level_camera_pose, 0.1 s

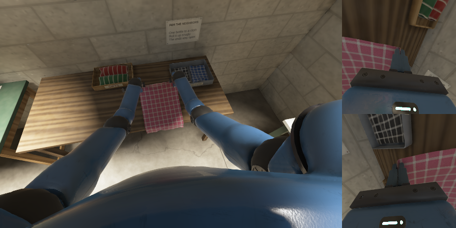R 21 761 699, -12 79 60, 15 61 -77, 6. L -229 762 648, -12 79 60, -15 -62 77, 2. Base. Camera 932, 0 88 48, 100 0 0
R505690425488579560515561423006 L443691412488579560485438577002 B500500500

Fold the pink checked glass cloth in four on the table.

R505690425488579560515561423004 L443691412488579560485439577003 B507500500
